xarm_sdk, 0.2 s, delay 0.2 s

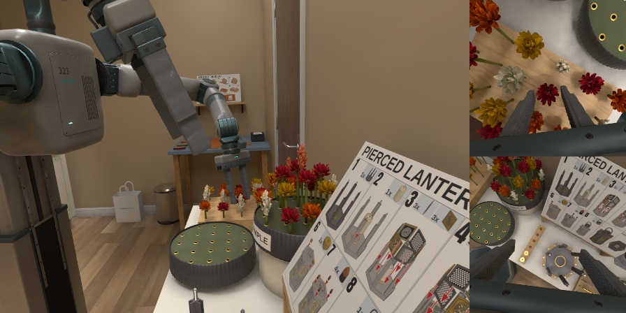R 515 -390 417, 34 16 -93, 43 -90 0, 128. L 547 190 92, 14 -15 -98, -74 -67 0, 51. Base. Camera 613 -780 475, -8 97 -23, 100 7 -5
right.set_servo_cartesian([514.7, -390.4, 417.3, 179.9, -22.2, 25.7])
right.set_gripper_position(850)
left.set_servo_cartesian([546.8, 189.5, 92.3, -179.8, -11.9, -48.1])
left.set_gripper_position(339)
base.move(0.0, 0.0, 0.0)

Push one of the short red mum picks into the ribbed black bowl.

right.set_servo_cartesian([514.6, -390.4, 417.4, 179.9, -22.3, 25.7])
left.set_servo_cartesian([547.0, 190.1, 100.8, -179.6, -12.2, -48.1])
left.set_gripper_position(221)
base.move(0.1, 0.1, 0.0)
